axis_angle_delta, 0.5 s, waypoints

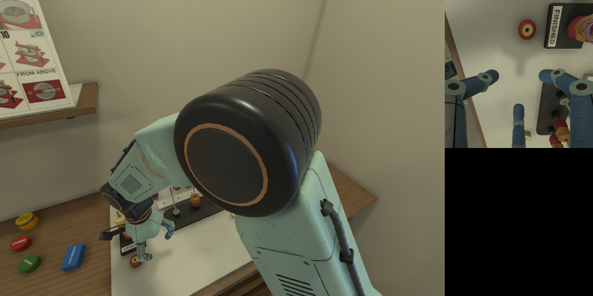R 387 236 124, 3 -2 -100, 87 -50 3, 64, tips 0 -40 147, 35 20 147, -34 20 147. Base. Camera 47 172 695, 71 -35 -61, -44 -90 0

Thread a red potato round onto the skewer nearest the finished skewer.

position: 1.7 7.6 -4.0; rotation: 0.01 -0.03 1.00 30.2; gripper: 6.4; thumb: 0.0 0.0 0.0; index: 0.1 0.0 0.0; middle: -0.1 0.1 0.0
base: 0.0 0.0 0.0
